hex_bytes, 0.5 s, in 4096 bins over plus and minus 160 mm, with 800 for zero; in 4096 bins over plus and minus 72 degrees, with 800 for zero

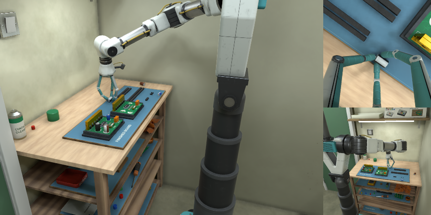R -256 542 1267, 3 99 14, -17 14 -97, 15, tips 0 -11 198, 16 8 199, -12 6 199. Base. Camera 567, 1 42 91, 100 -3 0

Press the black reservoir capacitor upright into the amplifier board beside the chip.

80380780D800800800FFF7F38377EE8247DC8167DB7BD802800800800
